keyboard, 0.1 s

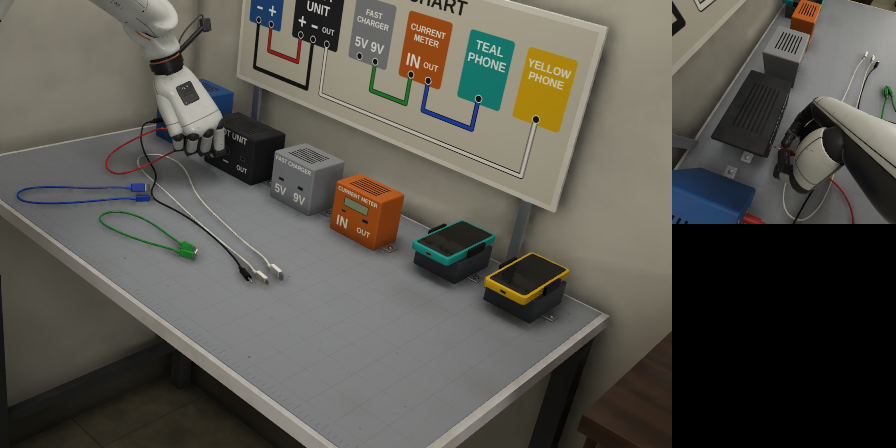R -197 628 1570, 0 86 51, 67 38 -64, 0, tips 24 55 154, 26 80 156, 9 64 90, -14 61 80, -31 59 73. Base. Camera 674, 6 44 90, 99 -14 0

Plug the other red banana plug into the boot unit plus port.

-
